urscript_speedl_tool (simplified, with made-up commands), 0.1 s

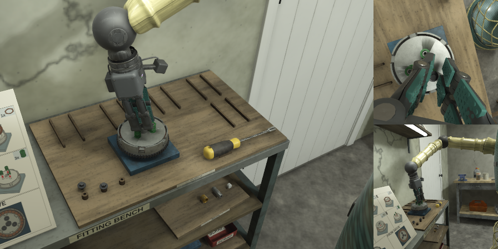R -66 616 730, 22 97 -2, -5 -1 -100, 16. Base. Camera 747, 4 65 76, 100 -6 0

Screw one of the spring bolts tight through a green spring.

speedl(in_tool([-0.001, -0.021, 0.001, 0.47, 0.01, -2.16]), a=5)
rq_move(219)
set_base([0.000, 0.000, 0.00])
